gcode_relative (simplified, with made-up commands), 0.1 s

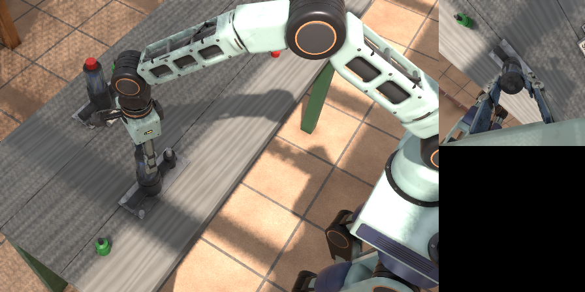R 581 255 948, 0 0 -100, 90 -44 0, 48. Base. Camera 124 688 1882, 29 -49 -82, -83 -55 4

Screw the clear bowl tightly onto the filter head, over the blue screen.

G91 G1 X0.0 Y0.0 Z0.0 A0.3 B-0.2 C-6.5 S43.4
